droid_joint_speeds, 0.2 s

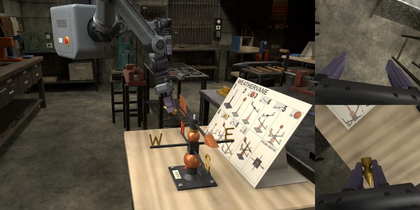R joints 43 134 -94 127 -29 -10 -39, 114 -638 132, 16 -26 -95, -85 -52 0, 25. L joints 85 -19 11 14 -57 -101 -131, 662 -28 295, 3 -7 -100, -42 -91 5, 94. Torso joints 483. Base. Camera -629 -1384 480, 63 71 -30, 75 -66 1

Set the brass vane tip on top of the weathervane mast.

[-0.23, 0.23, 0.45, -0.21, -0.29, 0.93, -0.53, 1.00, 0.00, 0.00, 0.00, 0.00, 0.00, 0.00, 0.00, 0.00, 0.000, 0.000, 0.000, 0.00]
